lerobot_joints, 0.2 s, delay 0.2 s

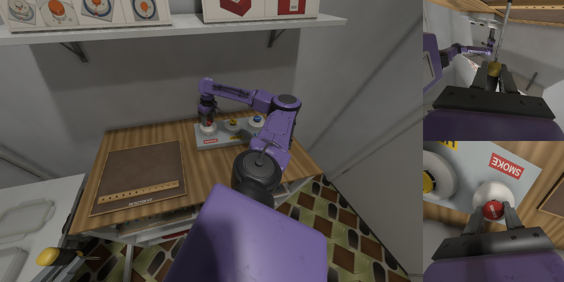R joints 88 99 88 95 -58 -104 48, 382 -595 117, 0 0 -100, 34 94 0, 45. L joints 80 73 75 122 14 -47 -103, 396 81 193, 0 -100 -6, 100 0 0, 28. Torso joints 804. Base. Head -62 49. Camera 87 -69 647, 30 -58 -76, -89 -46 0
{"right_j1.pos": 88.3, "right_j2.pos": 99.5, "right_j3.pos": 87.7, "right_j4.pos": 94.7, "right_j5.pos": -57.5, "right_j6.pos": -104.0, "right_j7.pos": 47.6, "right_grip.pos": 47, "left_j1.pos": 79.6, "left_j2.pos": 73.5, "left_j3.pos": 75.4, "left_j4.pos": 121.7, "left_j5.pos": 14.2, "left_j6.pos": -47.4, "left_j7.pos": -103.1, "left_grip.pos": 30, "t1.pos": 804.4, "forward.pos": 0.0, "left.pos": 0.0, "turn_left.pos": 0.0, "pan.pos": -62.5, "tilt.pos": 49.1}

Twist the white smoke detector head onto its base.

{"right_j1.pos": 88.0, "right_j2.pos": 99.2, "right_j3.pos": 86.8, "right_j4.pos": 94.5, "right_j5.pos": -58.3, "right_j6.pos": -102.3, "right_j7.pos": 46.9, "right_grip.pos": 37, "left_j1.pos": 79.6, "left_j2.pos": 73.5, "left_j3.pos": 75.4, "left_j4.pos": 121.7, "left_j5.pos": 14.2, "left_j6.pos": -47.4, "left_j7.pos": -103.1, "left_grip.pos": 20, "t1.pos": 804.5, "forward.pos": 0.0, "left.pos": 0.0, "turn_left.pos": 0.0, "pan.pos": -62.5, "tilt.pos": 49.1}
